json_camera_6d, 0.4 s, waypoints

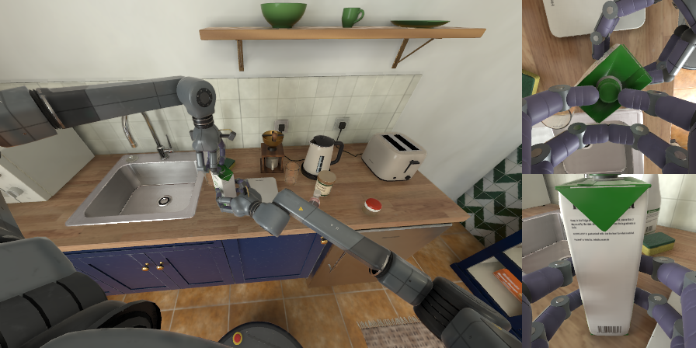R -136 68 711, -65 -27 71, 74 -45 50, 50, tips 22 -35 176, 22 34 175, -22 34 176, -22 -36 176. L -172 -20 653, 1 74 67, -5 67 -74, 18, tips 20 18 156, 22 -20 157, -22 -6 155, -22 6 155. Camera 610, 0 -74 -67
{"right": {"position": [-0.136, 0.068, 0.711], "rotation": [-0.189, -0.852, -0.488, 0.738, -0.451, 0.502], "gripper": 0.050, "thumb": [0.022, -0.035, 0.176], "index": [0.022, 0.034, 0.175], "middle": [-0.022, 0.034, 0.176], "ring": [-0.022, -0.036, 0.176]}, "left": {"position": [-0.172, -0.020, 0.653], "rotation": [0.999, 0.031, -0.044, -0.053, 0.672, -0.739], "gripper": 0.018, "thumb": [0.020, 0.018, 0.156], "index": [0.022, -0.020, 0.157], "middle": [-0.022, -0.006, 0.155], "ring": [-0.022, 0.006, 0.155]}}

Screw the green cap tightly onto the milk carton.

{"right": {"position": [-0.137, 0.068, 0.712], "rotation": [-0.190, -0.852, -0.487, 0.732, -0.454, 0.509], "gripper": 0.036, "thumb": [0.022, -0.024, 0.173], "index": [0.022, 0.019, 0.172], "middle": [-0.022, 0.018, 0.172], "ring": [-0.022, -0.019, 0.172]}, "left": {"position": [-0.174, -0.019, 0.659], "rotation": [0.982, 0.129, -0.138, -0.189, 0.661, -0.726], "gripper": 0.003, "thumb": [0.022, -0.003, 0.143], "index": [0.024, 0.011, 0.135], "middle": [-0.022, 0.021, 0.135], "ring": [-0.022, -0.021, 0.134]}}
